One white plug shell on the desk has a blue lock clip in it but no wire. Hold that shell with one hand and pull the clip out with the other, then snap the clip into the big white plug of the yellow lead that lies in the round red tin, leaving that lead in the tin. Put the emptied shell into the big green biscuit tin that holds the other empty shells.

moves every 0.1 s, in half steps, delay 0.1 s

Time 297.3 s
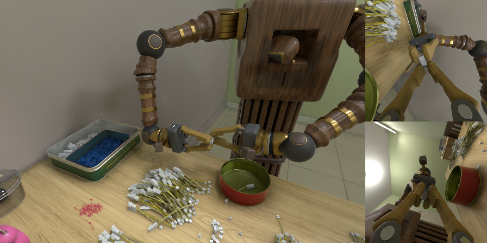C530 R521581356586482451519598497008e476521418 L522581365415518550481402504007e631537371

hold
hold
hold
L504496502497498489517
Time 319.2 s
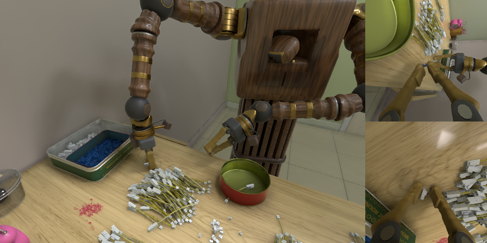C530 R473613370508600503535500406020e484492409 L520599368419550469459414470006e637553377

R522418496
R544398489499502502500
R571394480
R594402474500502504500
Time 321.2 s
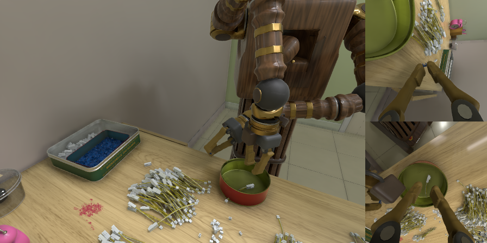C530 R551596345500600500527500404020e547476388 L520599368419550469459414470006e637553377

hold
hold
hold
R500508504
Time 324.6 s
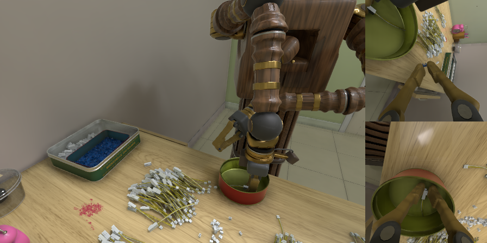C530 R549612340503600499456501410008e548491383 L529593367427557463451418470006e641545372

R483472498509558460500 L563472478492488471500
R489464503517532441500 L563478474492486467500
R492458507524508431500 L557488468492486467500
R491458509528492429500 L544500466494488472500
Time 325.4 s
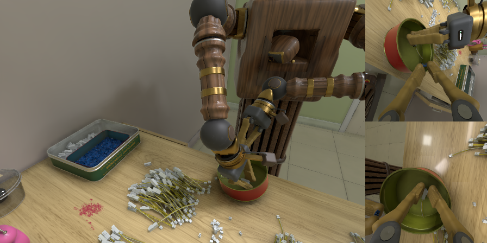C530 R546603340556581519452550428008e516504386 L543591357449571451434431469006e641534367

R496480516516484468500 L486554461
R499484515511490479500 L483550467500498496500
R500490513506494488500 L485540477
L488530485
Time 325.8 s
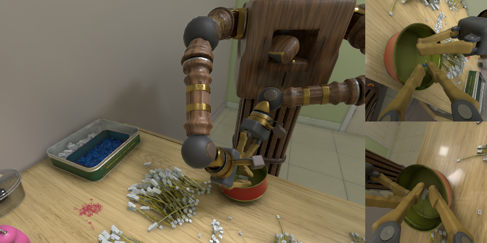C530 R545600341567568530468564430008e515514386 L540599351453573450432434468006e637537369

L493518492
R505496512
L499502502
hold
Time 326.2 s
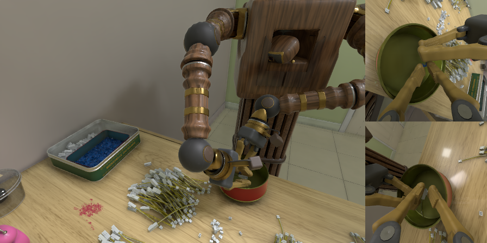C530 R545600341568566532469565430008e515515386 L539602349453573450432434468006e636538370

hold
hold
hold
hold
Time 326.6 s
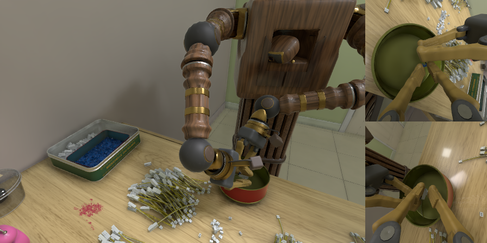C530 R545600341568566532469565430008e515515386 L539602349453573450432434468006e636539370

hold
hold
hold
hold
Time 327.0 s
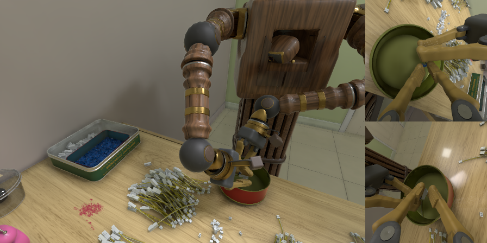C530 R545600341568566532470565430008e515515386 L539602349453573450432434468006e636539370

R500496509
L501498503
L497500501499498502500
L496500498498498504500
L496502498
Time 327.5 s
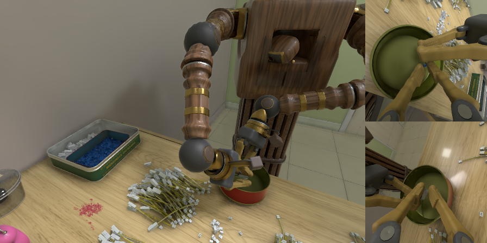C530 R545600341568566532469565430008e515515386 L539602349453573449432434468006e636539370

L497502496
L499502497
L499502497
L500502500
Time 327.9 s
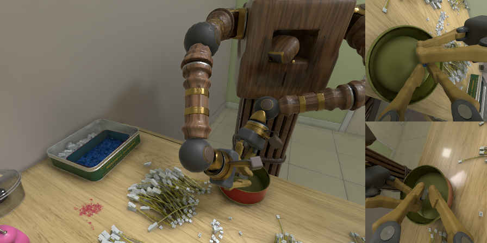C530 R545600341568566532469565430008e515515386 L538603348453572449433433468006e635539371

hold
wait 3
L504500502
L504498500
hold
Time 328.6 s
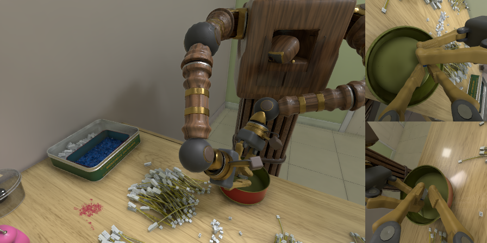C530 R545600341568566532469565430008e515515386 L538603347453572449433433468006e635539371

L505498498
hold
L503500499
L503500499500498500500
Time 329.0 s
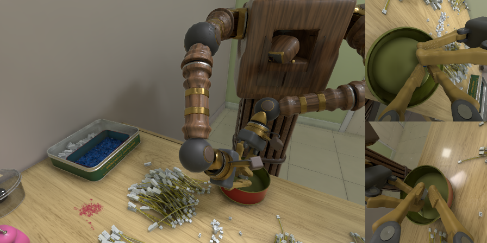C530 R545600341568566531469565430008e515515386 L538603347452572449433433468006e636539370

hold
L504498502
L503498504
hold
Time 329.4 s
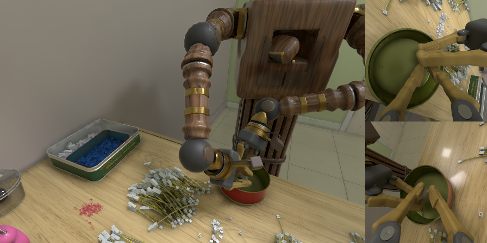C530 R545600341568566532470565430008e515515386 L538603346453572449434433467006e636539370

L504498502
hold
L504498500
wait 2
L505496498
L508494497498500499500
L510494494
L511492492497500496500
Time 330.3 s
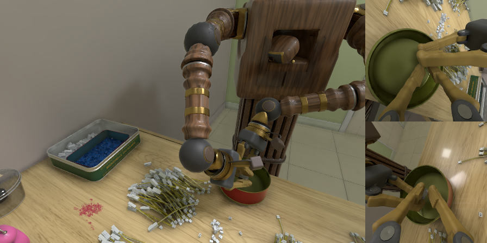C530 R546600341568566531470565430008e515515386 L539603346452572449434433467006e637539370

hold
hold
hold
hold
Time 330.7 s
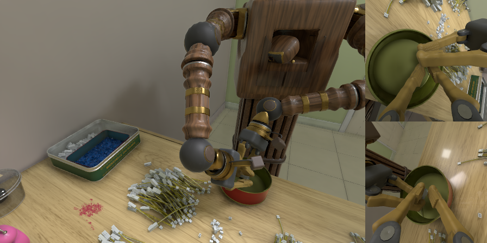C530 R546600340569566531470565430008e515515386 L539603346453572449433433468006e637538370

L509492491496498498500
R496500516 L510488489
L511488488
hold
hold
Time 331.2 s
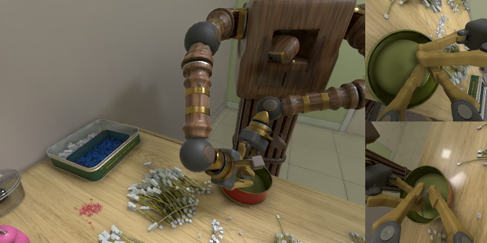C530 R546599340569566531470565430008e515514386 L539602345453572449433433468007e637538369

hold
L513488489496496498500
L514486487
hold
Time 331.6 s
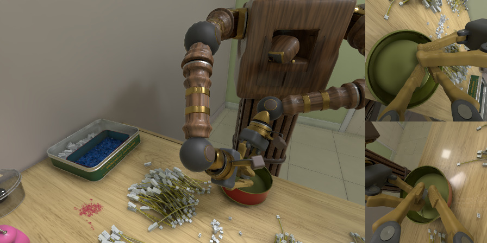C530 R546599340569566531470565430008e515514386 L539602345453572449433433468007e637537369

hold
L511488488
hold
hold
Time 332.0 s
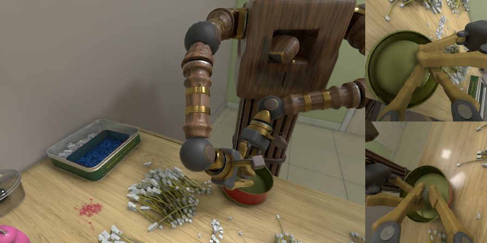C530 R546599340569565531470565430008e515514386 L540601345453572449433434467007e637537369

L508494493
L505498496497498501500
L503502499
L502504501
L503504504500498500500
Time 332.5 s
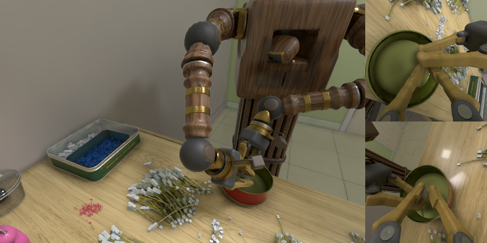C530 R546599340569566531470565430008e515514386 L539602345453572449433433467007e637538369

L504504502
L504502502500500500500
hold
hold
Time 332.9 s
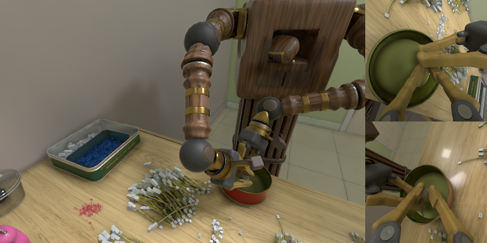C530 R546600341568566531470565430008e515515386 L539603346452572449434433467007e637538370

hold
L501502503
L496502507
hold
hold
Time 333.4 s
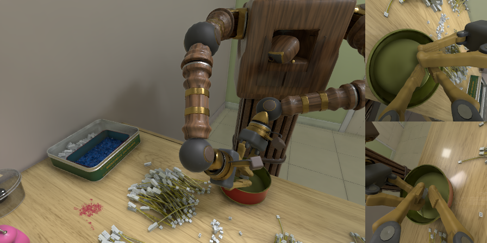C530 R545600341568566531469565430008e515515386 L539603346453572449434433467007e636538370

hold
L500500504
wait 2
L500500504500500500510
L500500504500500500507
hold
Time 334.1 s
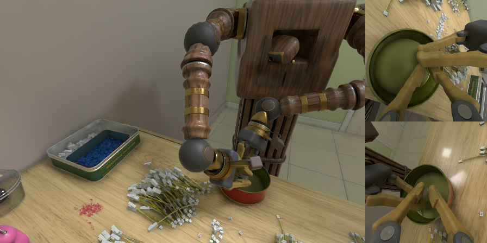C530 R545600341568566532470565430008e515515386 L538603346453572449434433467011e636539370

hold
hold
L500498504
L500500504
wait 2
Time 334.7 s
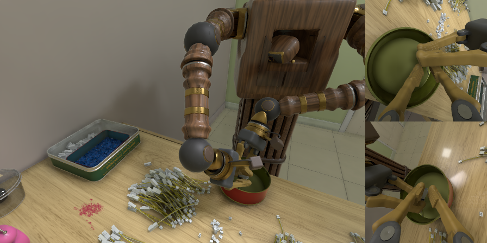C530 R545600341568566532470565430008e515515386 L538603346453572449434433467014e635539370

hold
hold
L500498504
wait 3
L502500505
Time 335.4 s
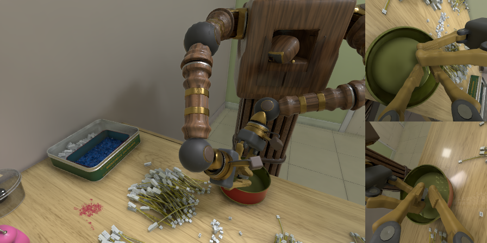C530 R545600341568566532470565430008e515515386 L538603347453572449434433467014e635539370

L500500504
hold
hold
hold
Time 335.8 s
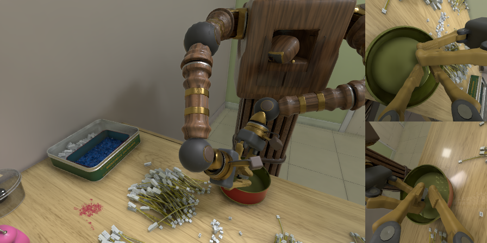C530 R545600341568566532469565430008e515515386 L538603347453572449434433467014e635539370

L503500504500500500486
hold
hold
hold
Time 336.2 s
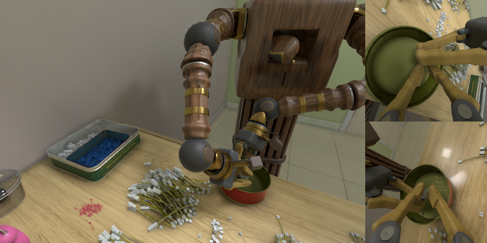C530 R545600341568566531470565430008e515515386 L538603347452572449434433467000e635539371

hold
hold
L504498500500500500508
hold
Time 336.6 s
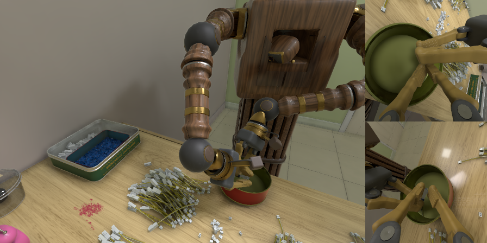C530 R545600341568566531470565430008e515515386 L538603347452572449434433467000e635539371

hold
hold
hold
hold
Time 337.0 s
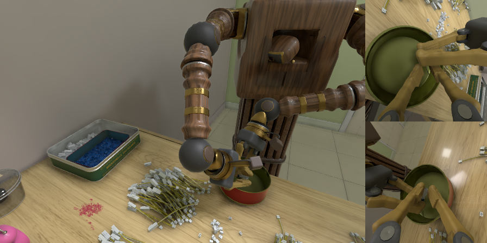C530 R545600341568566532470565430008e515515386 L538603347452572449434433467014e636539370

L501498503501508507500
L503498504502516514500e531514496
L503498504502516514500
hold
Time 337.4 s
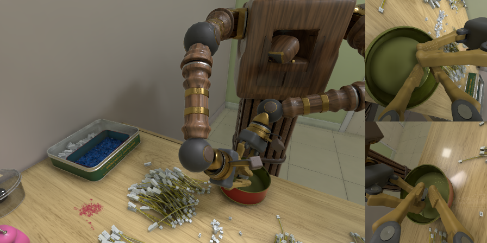C530 R545600341568566532469565430008e515515386 L538603347446569452436429470014e639540370

hold
hold
hold
L503498504
hold
